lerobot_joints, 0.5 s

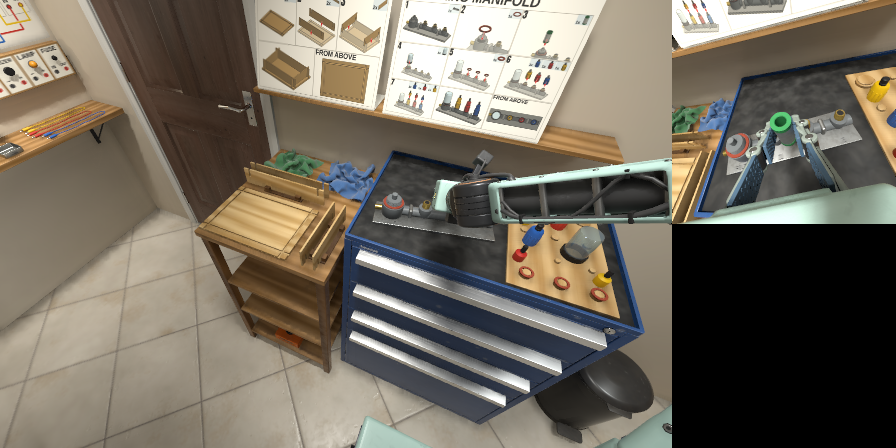R joints 42 41 70 127 -128 42 -70, 609 135 133, 79 12 -60, 16 -99 0, 28. Torso joints 430. Base. Camera -6 167 607, 63 28 -72, 40 -92 0
{"j1.pos": 41.9, "j2.pos": 41.5, "j3.pos": 70.5, "j4.pos": 127.2, "j5.pos": -128.3, "j6.pos": 42.0, "j7.pos": -70.2, "grip.pos": 20, "t1.pos": 430.2, "forward.pos": 0.0, "left.pos": 0.0, "turn_left.pos": 0.0}

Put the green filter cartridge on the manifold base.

{"j1.pos": 28.6, "j2.pos": 44.6, "j3.pos": 69.0, "j4.pos": 119.6, "j5.pos": -124.1, "j6.pos": 41.6, "j7.pos": -76.9, "grip.pos": 16, "t1.pos": 430.4, "forward.pos": 0.0, "left.pos": -0.1, "turn_left.pos": 0.0}
